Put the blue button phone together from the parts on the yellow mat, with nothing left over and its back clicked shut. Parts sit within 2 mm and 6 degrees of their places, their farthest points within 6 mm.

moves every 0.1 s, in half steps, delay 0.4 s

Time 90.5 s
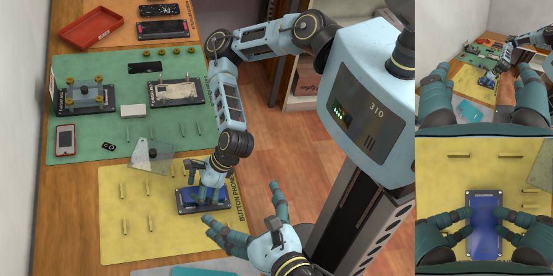C549 R505760424457590493483500599027t519477610i519521609m481526611r481474611e524699504 L525668355459528587588487545112t519566631i519434631m481434631r481566631e609697315

R502510500m500497499r500503499
R502514502r500503499
R504518501i500501500
R504524501
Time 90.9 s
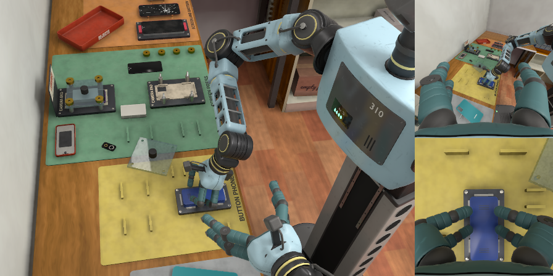C549 R505762424457590492483501599030t519476610i519522609m481526611r481474611e524700504 L525668356459528587588487545112t519566631i519434631m481434631r481566631e609697315

hold
Rt500499500
R504516503
R504510503
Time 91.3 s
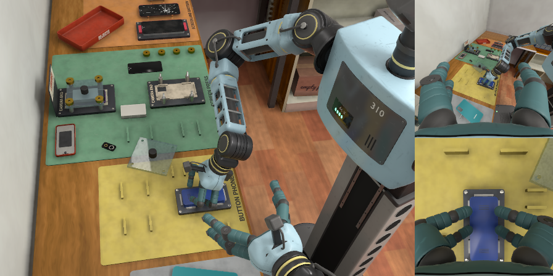C549 R505763424457590492483501599030t519476610i519523609m481526610r481474610e524700504 L525668356459528587588487545112t519566631i519434631m481434631r481566631e609697315

R504502503
R504498501
R504496501
Rr500503499
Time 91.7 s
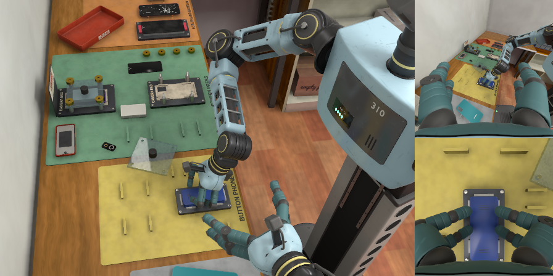C549 R505763424458591492483501598031t519475610i519523609m481526610r481474610e524700504 L525668356459528587588487545112t519566631i519434631m481434631r481566631e609697315

Rt500499501i500502501m500499500r500501500
Rt500497502i500504503m500501501r500499501
Rt500496503i500506504m500503502r500497502
Rr500497502
